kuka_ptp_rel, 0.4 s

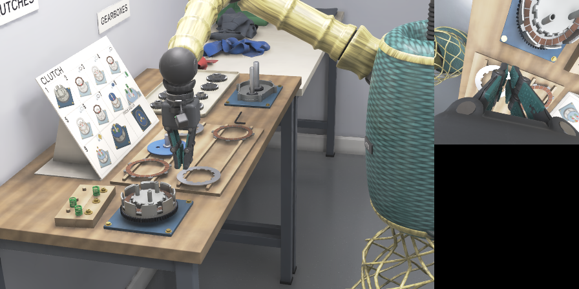R joints 120 22 69 104 116 76 1, 670 56 89, 0 0 -100, 95 -30 0, 8. Torso joints 485. Base. Camera 714 1639 793, -7 -92 -39, -100 9 -3

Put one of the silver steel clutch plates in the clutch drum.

PTP_REL {A1 1.90, A2 4.75, A3 -1.67, A4 6.95, A5 -0.96, A6 -1.49, A7 5.32}
GRIP(78.2)
